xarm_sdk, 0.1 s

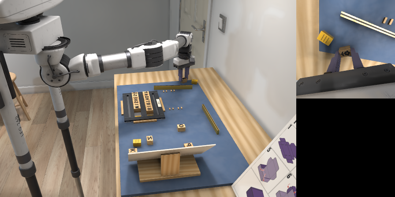R 686 487 36, 0 0 -100, -74 -67 0, 29. Base. Camera 744 -839 677, -16 85 -50, 98 18 -3
arm.set_servo_cartesian([685.6, 486.7, 36.3, -179.9, 0.3, -48.0])
arm.set_gripper_position(224)
base.move(0.0, 0.0, 0.0)

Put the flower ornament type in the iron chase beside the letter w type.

arm.set_servo_cartesian([685.4, 485.7, 48.3, -179.9, 0.3, -48.0])
arm.set_gripper_position(178)
base.move(-0.1, -0.1, 0.0)
